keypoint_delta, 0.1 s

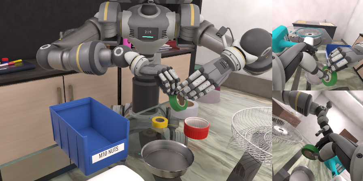R 115 233 637, 48 80 -35, 64 -60 -49, 14, tips 13 27 104, 17 53 105, 3 53 105, -10 47 101, -23 50 92. L 143 193 587, -59 71 39, 55 0 84, 81, tips 12 9 104, 18 -88 105, 3 -88 105, -11 -88 102, -23 -86 87. Camera 432, 1 34 94, 100 -3 0

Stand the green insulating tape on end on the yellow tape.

R473497488528478485510490500t501517493i500489496m500494498r500500500l500500500 L500500500499500501499500501t500500500i500500500m500500499r500500500l499500499
